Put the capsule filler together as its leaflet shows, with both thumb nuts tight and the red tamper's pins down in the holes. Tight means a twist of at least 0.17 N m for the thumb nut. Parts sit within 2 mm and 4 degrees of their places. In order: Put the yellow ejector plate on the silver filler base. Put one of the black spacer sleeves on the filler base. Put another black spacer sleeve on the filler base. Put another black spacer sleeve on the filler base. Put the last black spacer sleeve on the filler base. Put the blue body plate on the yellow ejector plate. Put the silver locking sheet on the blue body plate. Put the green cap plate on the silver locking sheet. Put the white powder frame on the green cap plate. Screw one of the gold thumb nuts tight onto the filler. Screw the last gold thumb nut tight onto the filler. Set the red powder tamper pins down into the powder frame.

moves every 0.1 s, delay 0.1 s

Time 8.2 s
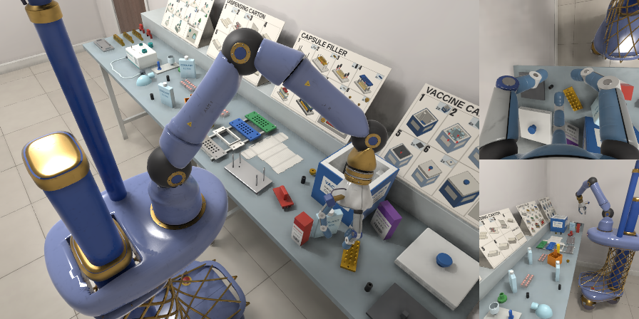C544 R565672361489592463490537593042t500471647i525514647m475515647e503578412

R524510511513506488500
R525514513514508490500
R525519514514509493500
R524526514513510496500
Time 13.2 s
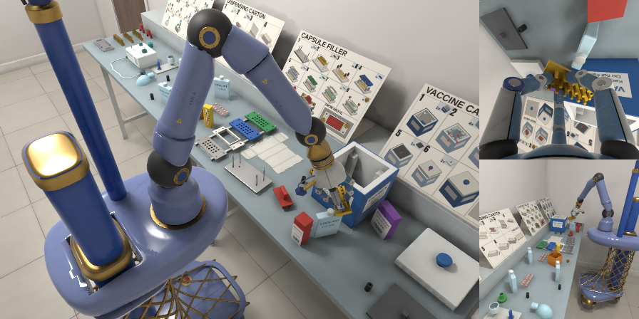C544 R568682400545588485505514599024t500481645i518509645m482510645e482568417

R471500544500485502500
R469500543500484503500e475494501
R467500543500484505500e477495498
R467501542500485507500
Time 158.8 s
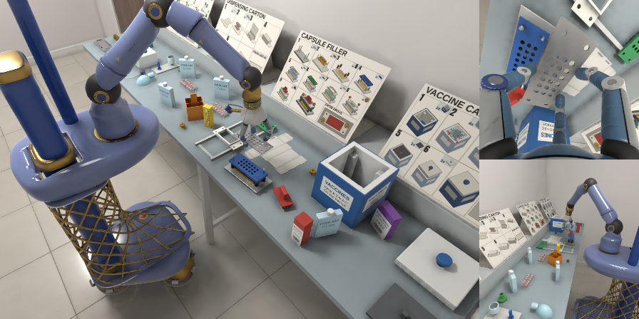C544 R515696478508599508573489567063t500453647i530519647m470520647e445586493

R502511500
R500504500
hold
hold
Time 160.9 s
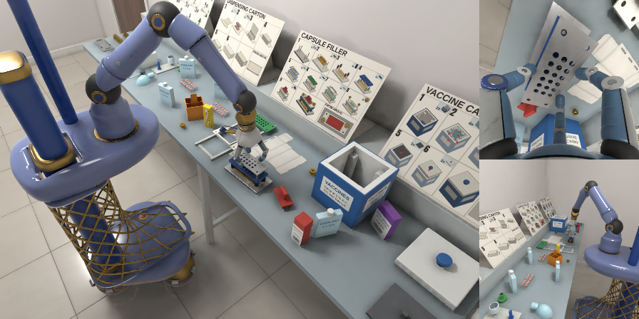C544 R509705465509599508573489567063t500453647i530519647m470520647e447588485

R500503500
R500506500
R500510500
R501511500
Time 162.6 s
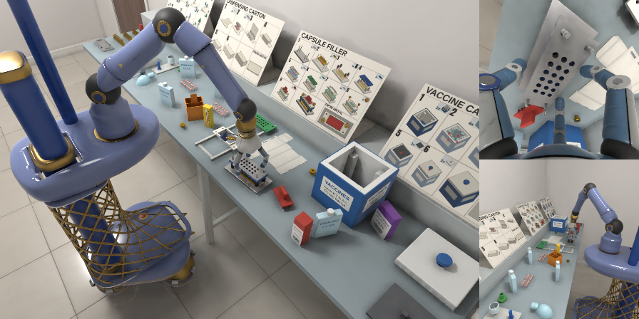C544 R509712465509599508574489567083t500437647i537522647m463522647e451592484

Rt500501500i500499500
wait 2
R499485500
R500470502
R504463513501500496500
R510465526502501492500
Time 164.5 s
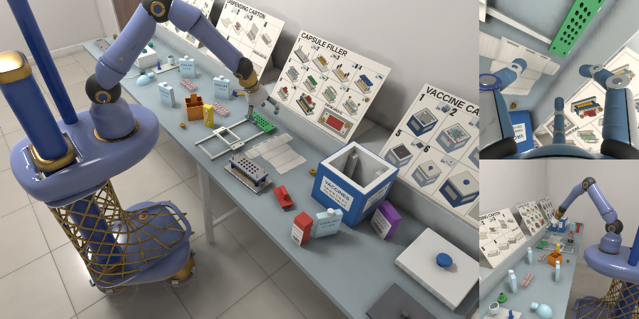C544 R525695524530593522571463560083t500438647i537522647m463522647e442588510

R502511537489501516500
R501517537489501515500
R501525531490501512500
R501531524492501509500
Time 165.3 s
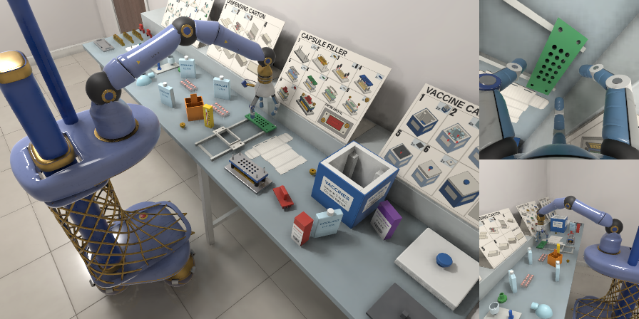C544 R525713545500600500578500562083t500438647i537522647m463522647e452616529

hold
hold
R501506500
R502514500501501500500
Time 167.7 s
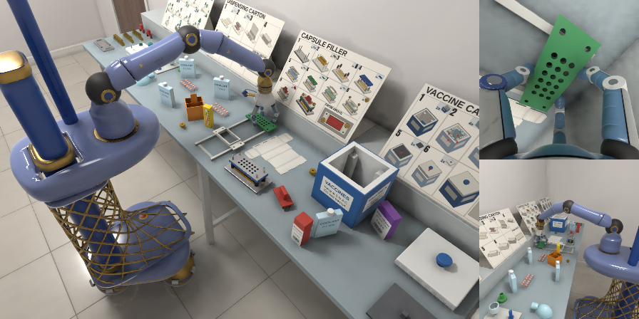C544 R526724545500600500579500562066t500451647i531520647m469520647e455622529

R500470498501500498500
R500460494503499493500e483461498
R501455489505499488500e477451495
R502458482505499485500
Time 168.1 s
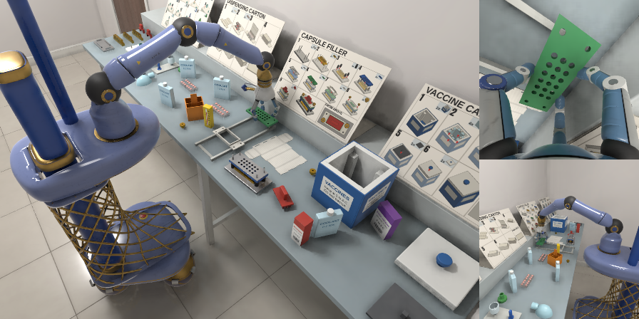C544 R526710543508600504578492562066t500451647i531520647m469520647e448606527

R503464476505499484500
R505470469504499483500
R506476462502499483500
R505482455500500486500
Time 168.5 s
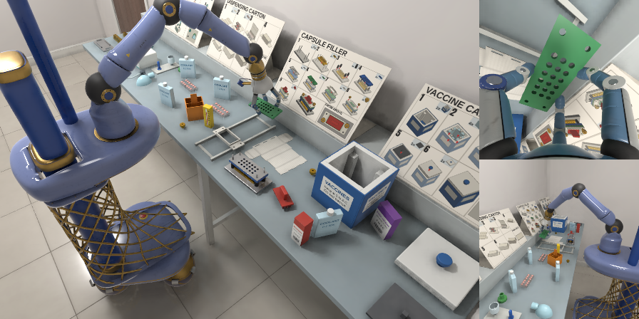C544 R529695532532594511572468562066t500451647i531520647m469520647e440588517

R503487450497500492500
R499492448495499501500
R495497449494499509500
R492500453494500515500
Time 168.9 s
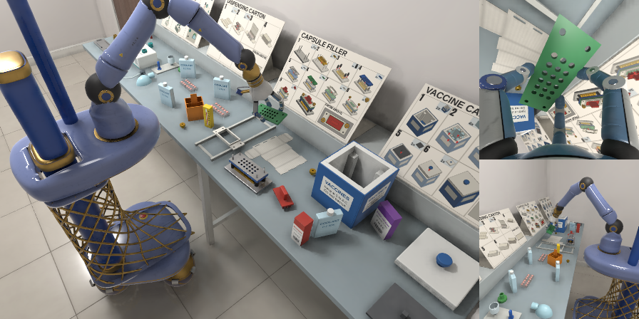C544 R530690510538592507569466564066t500451647i531520647m469520647e439584507

R488502457494500518500
R484503459496499519500
R481506459497499518500
R481510462498499515500
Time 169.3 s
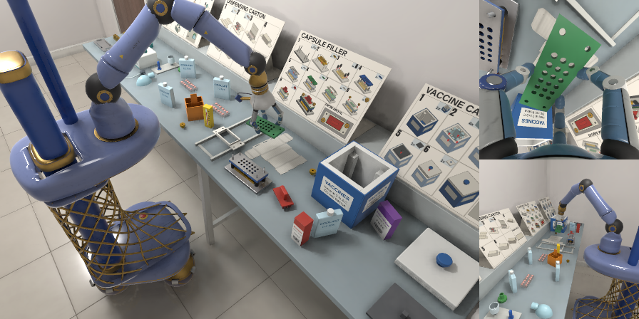C544 R523691491514599502573488567066t500451647i531520647m469520647e445588502

R483514469499499511500
R489518481e509510496
R495519492500500502500
R499512499
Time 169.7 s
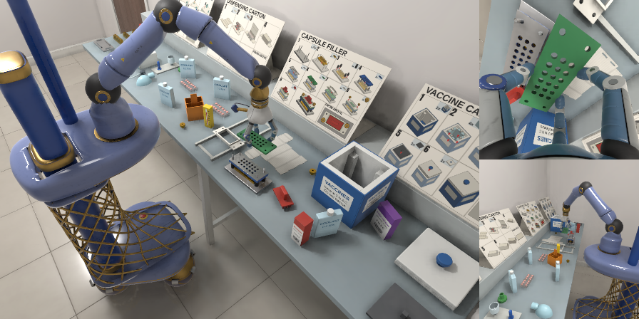C544 R517698480501600501573498568066t500451647i531520647m469520647e449592499

R500505500
hold
hold
hold
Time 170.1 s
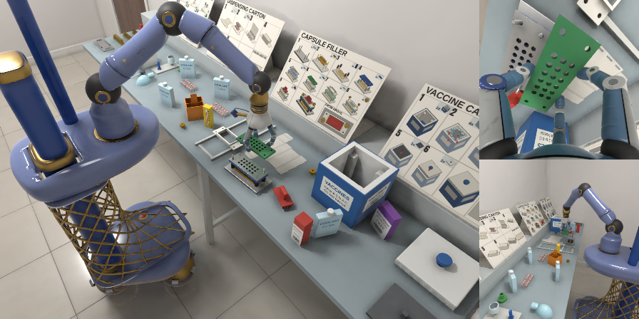C544 R517701480501600501573499568066t500451647i531520647m469520647e450593499

hold
R493503486
R486507472
R485507470
R488506475499500500500
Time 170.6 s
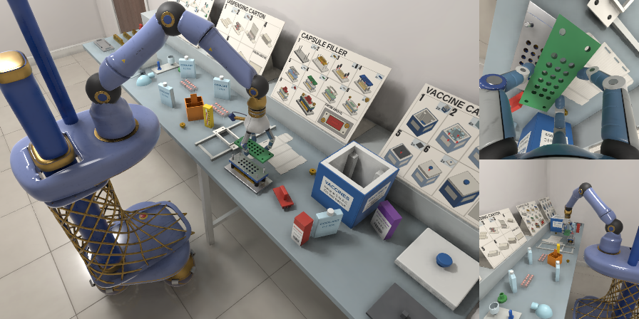C544 R513703472501600501573499568066t500451647i531520647m469520647e450591494

R491504482
R495502488
R497502494
R499503498
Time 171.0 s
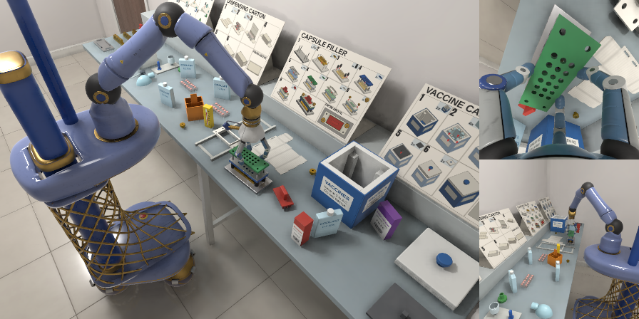C544 R510704465501600500573499568066t500451647i531520647m469520647e450591492

R500503500
hold
hold
hold
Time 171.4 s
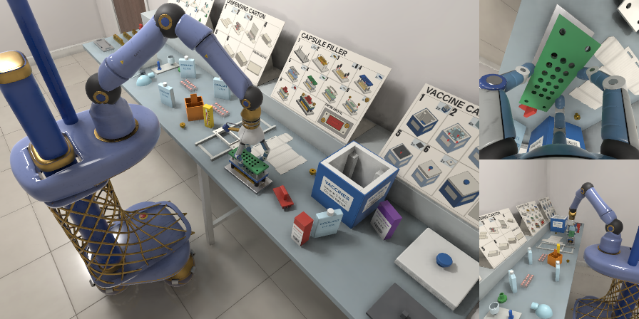C544 R510705465501600500573499568066t500451647i531520647m469520647e450591492

R500500500
R500501501
R500502501
R500502500
R500502500
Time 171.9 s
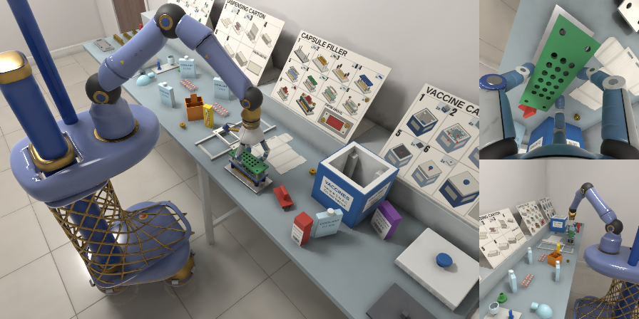C544 R510706465501600500573499568066t500451647i531520647m469520647e450592492

R500503500
R500507500
R500510500
R500510500
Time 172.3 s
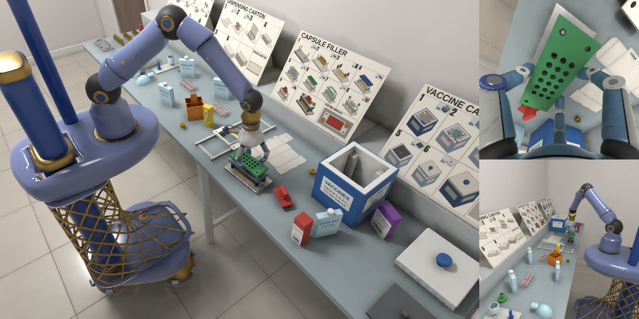C544 R510709465501600500573499568066t500451647i531520647m469520647e452593491

R500508500
R500506500
R500504500
hold
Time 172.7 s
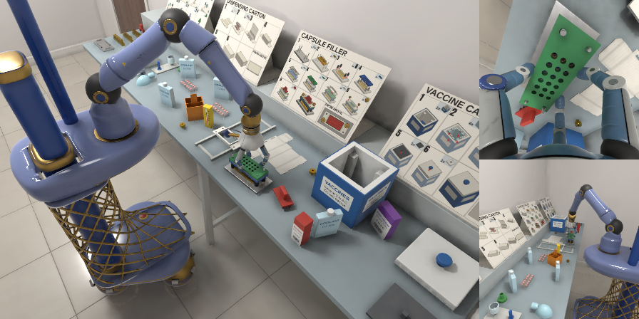C544 R510712465501600500573499568066t500451647i531520647m469520647e453595491

R500500500
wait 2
Rt500490499i505503500m495503500
Ri506503500m494503500
Rt500490499i506503500m494504500
Rt500492499i505503500m495503500
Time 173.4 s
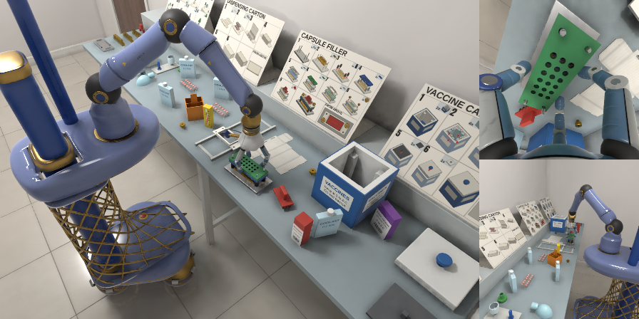C544 R510712465501600500573499568079t500442646i536522647m464522647e453595491

R500500500t500496500i502500500m498500500
Rt500498501m500499500
hold
Rm501499500
Ri499499500
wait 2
R500485500
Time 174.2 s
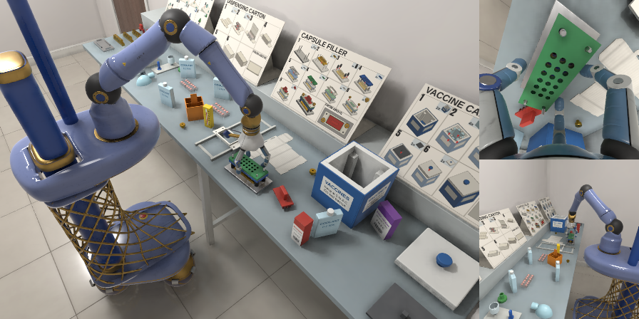C544 R510712465501600500573499568083t500438647i537522647m462522647e453595491

R499471502
R494465513500501495500
R489467525499501490500
R485477535499501486500
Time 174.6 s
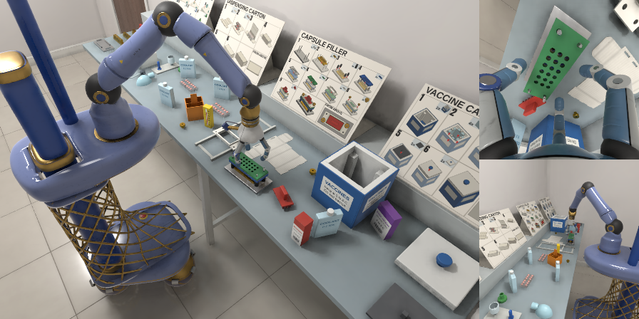C544 R509700469507600500574495567083t500438647i537522647m463522647e442584494

R483489541500502484500
R482495546502502485500
R481498550504501488500
R481502551504501498500e484493519
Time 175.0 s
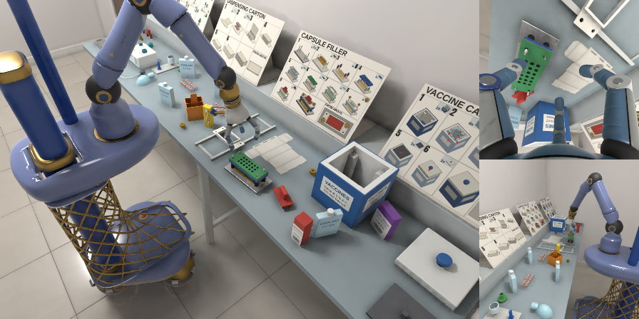C544 R501695487529596500572478565083t500438647i537522647m463522647e427574498

R482505550504501509500e495503530
R485511547502501516500e506511533
R488517540500501518500
R491525530498501516500
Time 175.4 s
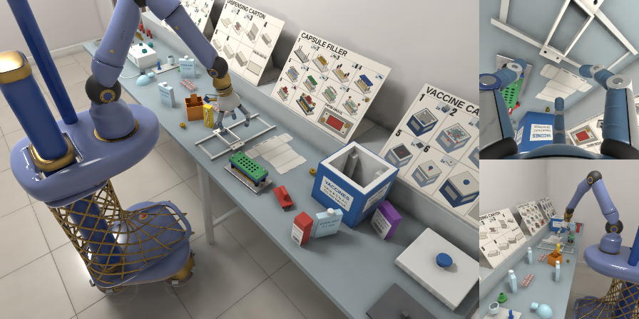C544 R493699508516599503576486563083t500438647i537522647m463522647e429577512

R494532522498501513500
R497530512499501507500
R499524504500500503500
R500513500
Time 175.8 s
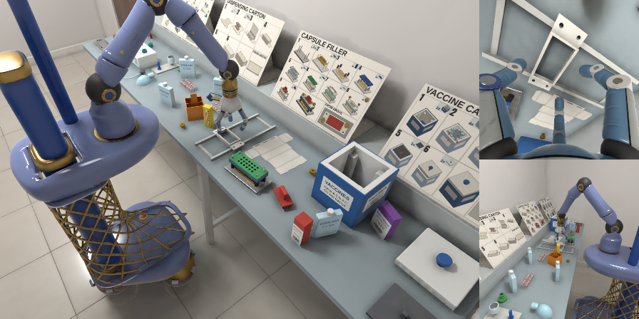C544 R490712516500600500578500562083t500438647i537522647m463522647e437587519

R500505500
hold
hold
hold
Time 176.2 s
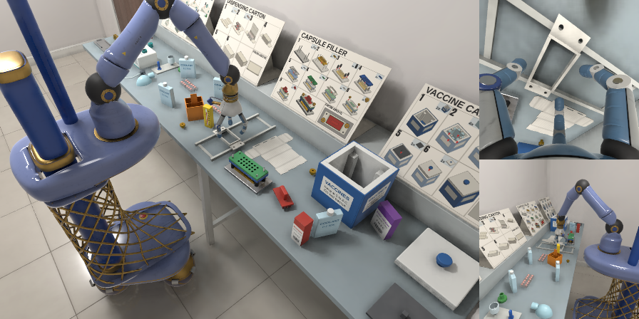C544 R490714516500600500578500562083t500438647i537522647m463522647e438588519

R500505501500501500500
R499510502499501500500
R499514501
R500516500
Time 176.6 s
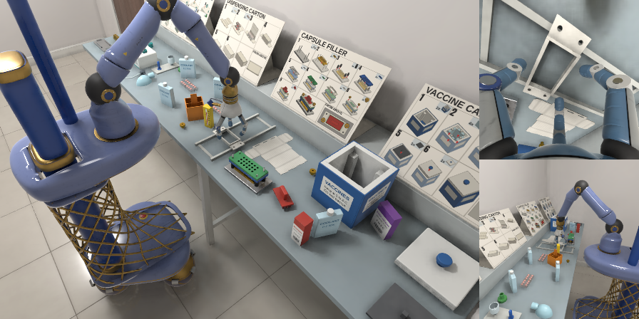C544 R490718517500600499579501562083t500438647i537522647m463522647e440590520

R501513500
R500508500
hold
hold
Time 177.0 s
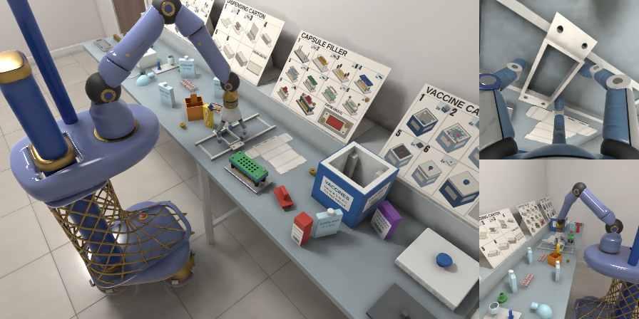C544 R490722516500600499579501562083t500438647i537522647m463522647e442592520

hold
Rt500512501i495497500m505496500
R500500500
Rt500512500i495497500m505497500
Rt500510499i495497500m505497500
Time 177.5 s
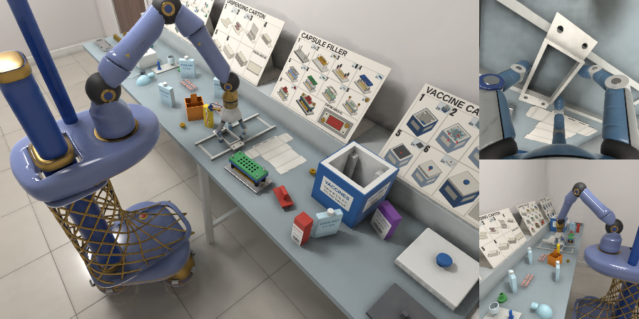C544 R490722516500600499579501562071t500447648i534520647m466519647e442592520

Rt500512499i495496500m506497499
Rt500513499m506496499
Rt500513499i495493499m506494499
Rt500513498i495492498m505492498
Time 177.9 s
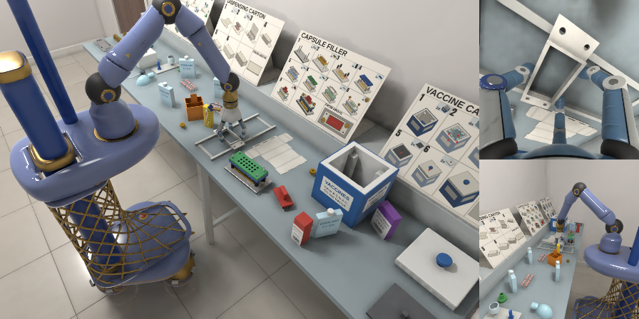C544 R490722516500600499579501562068t500451647i533521648m468521647e442592520

Rt500513498i496491498m504491498
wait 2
R500487500
R500474499501500499500
R500463497502500495500
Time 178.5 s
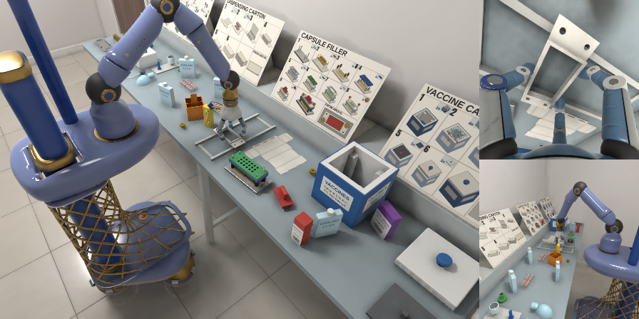C544 R490716517501600500579499562067t500451647i532520647m468521647e439589519

R502457493502499491500
R506456487502499487500e469470482
R511459480502498486500e472474478
R518467472501498488500e484483478
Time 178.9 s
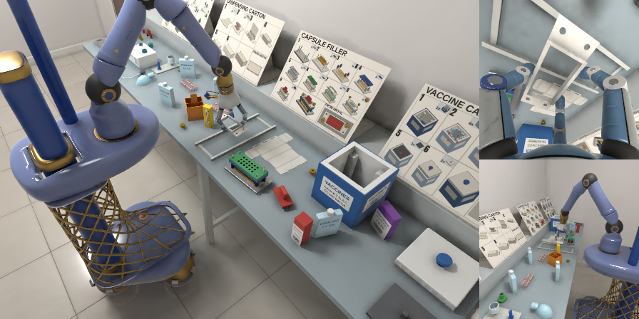C544 R494698511519598504576483563067t500451647i533520647m468521647e426576510

R523477466499499493500e497493482
R527487462497499500500e513504488
R529495460497498507500e526514494
R529500460497498512500e536523495
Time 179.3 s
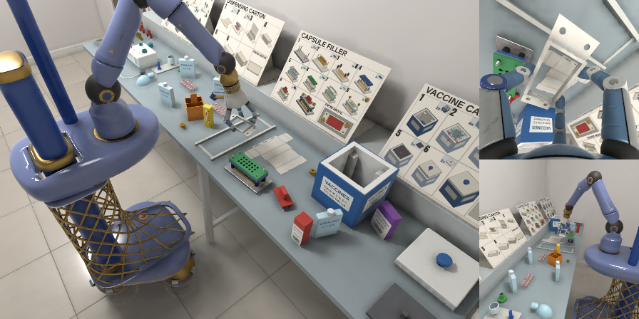C544 R505691495519598502574484566067t500451647i533520647m468521647e431577505

R528503461498499513500
R524507466499499511500
R519512473499499508500
R512516485
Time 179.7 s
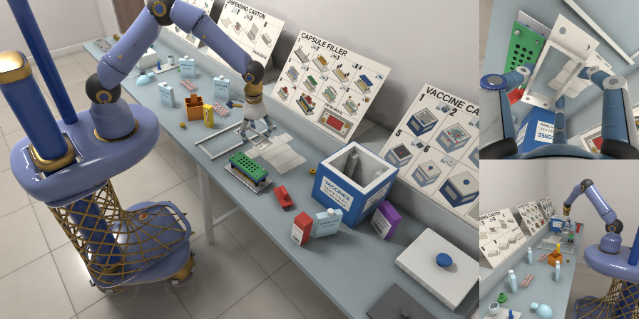C544 R516695481502600501574498567067t500451647i533520647m468521647e447589500

R505517494
R501511499
R499504500500500500500
R500501500
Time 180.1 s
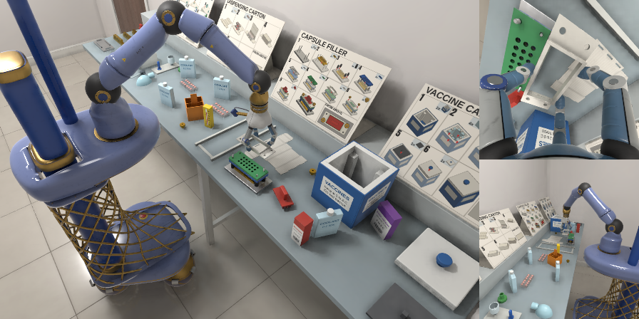C544 R517700479501600500574499567067t500451647i533520647m468521647e450592499

R500500500
hold
hold
R493503487
R487507474
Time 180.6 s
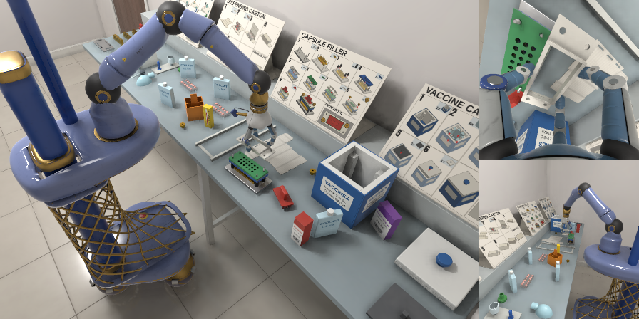C544 R517700479501600500574499567067t500451647i533520647m468521647e450592498

R486507471
R488506475
R491504482
R494503488
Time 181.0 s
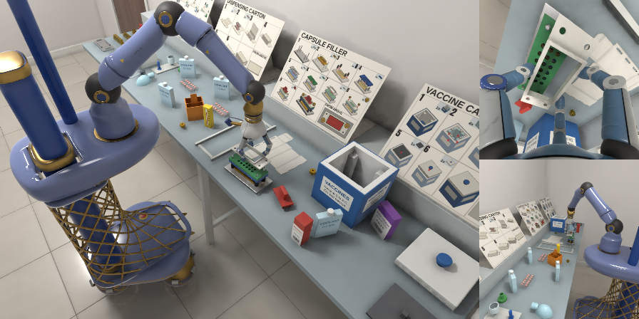C544 R511703467501600501574498567067t500451647i533520647m468521647e449591493

R497503495
R499503499
R500502500
R500501500
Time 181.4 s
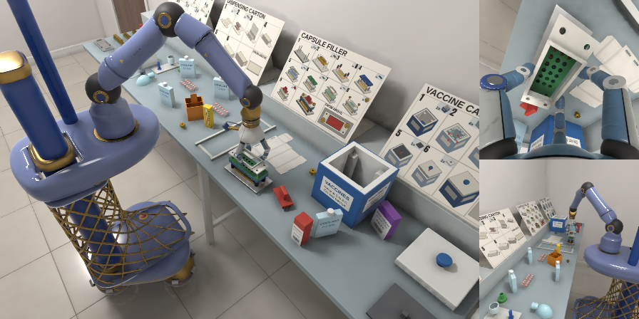C544 R510704465501600501574498567067t500451647i533520647m468521647e450591492

hold
R500500500
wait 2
R500500500
R500501500
R500502499
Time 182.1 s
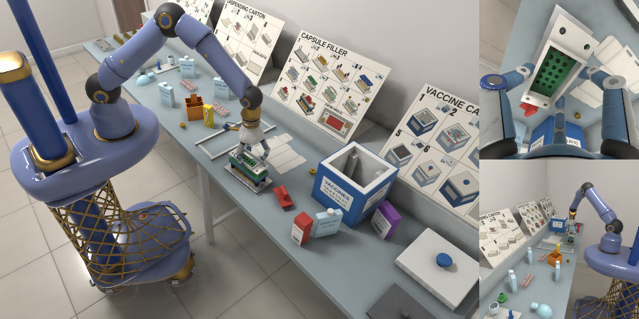C544 R510705465501600501574499567067t500451647i533520647m468521647e450591492

R500502499
R500502500
R500503500
R500507500
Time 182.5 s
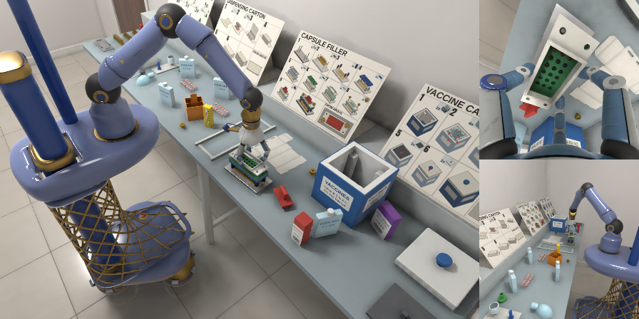C544 R510706465501600501574499567067t500451647i533520647m468521647e451592492

R500509500
R500508500
R500505500
hold
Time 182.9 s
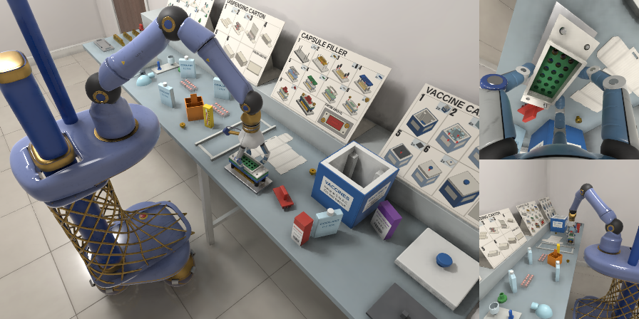C544 R510710465501600501574499567067t500451647i533520647m468521647e452594491

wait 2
Rt500490499i505503500m495503500
Ri506503500m494503500
Rt500490499i506503500m494504500
R500500500t500491499i504502500m496502500
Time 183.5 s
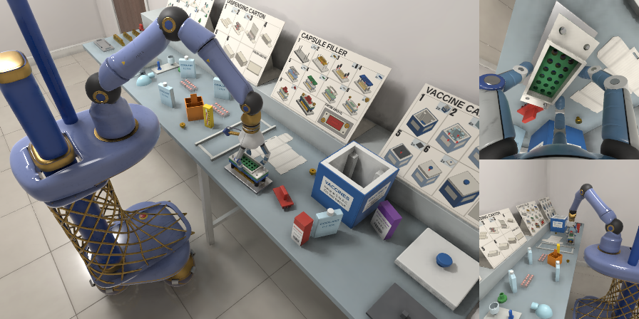C544 R510710465501600501574499567078t500443646i536522647m464523647e452594491

Rt500495500i501500500m499499500
Ri499499500
hold
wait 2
R500485500t500511500i495496499m505497499
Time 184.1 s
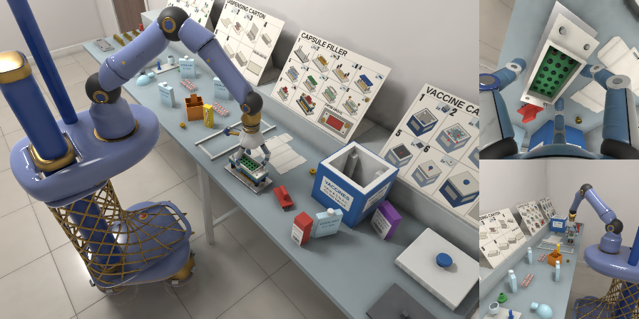C544 R510710465501600501574499567084t500437646i537522647m462522647e452594491

R500469501500499499500t500517500i490494499m510494499
R500458505499496495500t500516501i489493500m510493500e477476507
R502455509498493490500t500512500i490494500m510494500e469471508
R505460516497491486500t500512500i496497500m504498500
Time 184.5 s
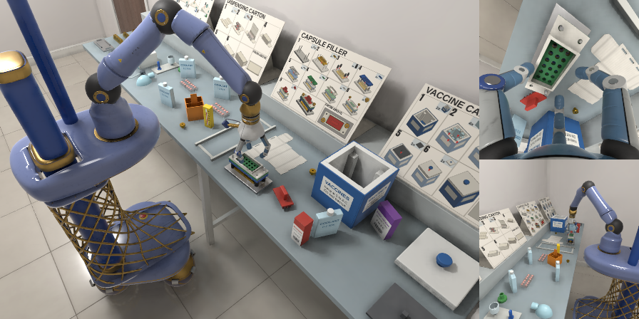C544 R511696466507600500571495570059t500454647i528516647m471517647e442584493

R508467520497491485500t500512500i497498500m504498500
R510475524497491484500t500512500i498499500
R512481528498491484500t500503500
R513485532498490484500t500504498i492495497m508495497
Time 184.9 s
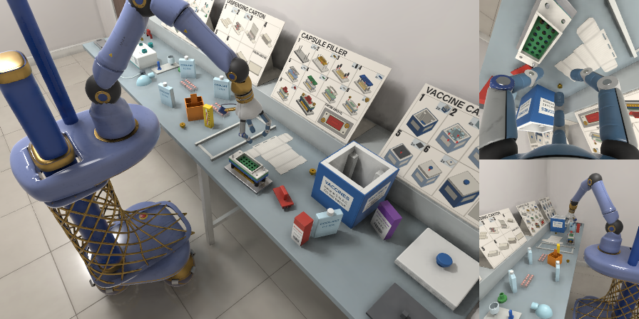C544 R515682476531595498558483580043t500468647i524514647m476514647e430574495

R513489535498489485500t500503500i499500500m501499500
R514492542498487488500t500504499i497498499m503498499
R515494543498487492500t500509498i491495497m509495497
R510496528499492495500t500502501i503501501m498501501
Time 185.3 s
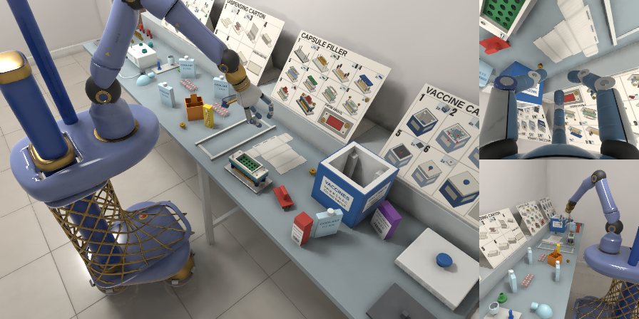C544 R522678492549587503538476589035t500471646i520512646m479512646e426573497

R503499510500497498500t500503500i498499499m503498499
Rt500498501i507504502m493504502
hold
hold
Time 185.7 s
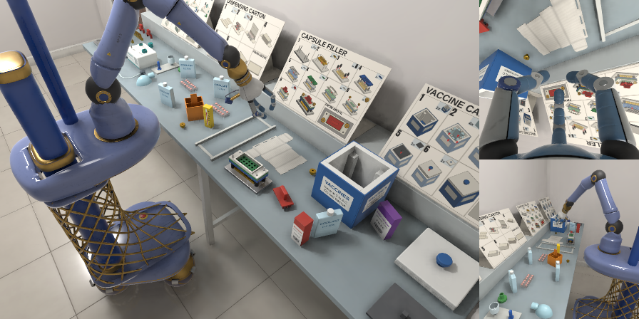C544 R523677497551586505533475591032t500474646i520512645m480511645e426573497

Rt500499501 B499497500
B498491500
B498483500
B497477500
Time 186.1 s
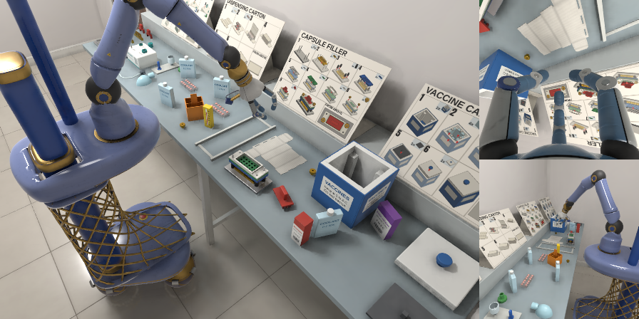C544 R524677495551586505533475591038t500473647i523513646m477513646e428573493

B495471500
B494466500
B494461500
B494457499
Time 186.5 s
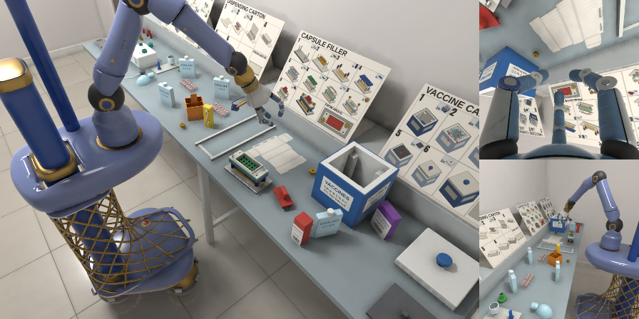C544 R531677483551586505533475591038t500473647i523513646m477513646e435573480

B493453499
B492450500
B492449500
B492449500
